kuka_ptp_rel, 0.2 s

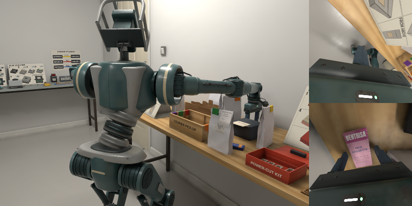R joints 82 51 -88 36 -89 83 -72, 541 -553 16, 0 0 -100, -84 54 0, 80. L joints 93 54 -87 98 -79 87 -139, 473 227 123, -1 -21 -98, -6 -98 21, 0. Torso joints 277. Base. Camera -870 -521 435, 90 38 -22, 39 -92 0

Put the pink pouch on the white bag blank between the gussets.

R: PTP_REL {A1 -0.15, A2 0.15, A3 0.00, A4 0.31, A5 0.03, A6 -0.14, A7 0.16}
